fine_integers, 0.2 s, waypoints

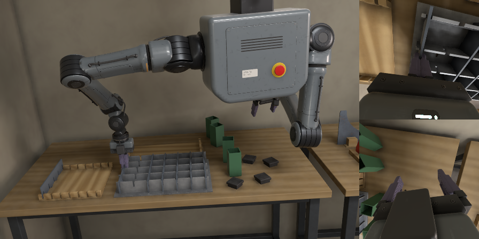R 408 -210 169, 43 4 -90, 15 -99 2, 94. L 268 476 53, 0 0 -100, -18 -98 -1, 5. Base. Camera -1113 415 742, 93 -13 -34, -17 -98 -8
40756,-20993,16943,-30452,-2313,-6990,9400,26837,47590,5255,-31230,2899,-38,464,0,0,0

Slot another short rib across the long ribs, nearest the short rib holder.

40768,-20959,16943,-30447,-2311,-6991,9400,26848,47581,4879,-31223,2905,20,0,-16,5,1
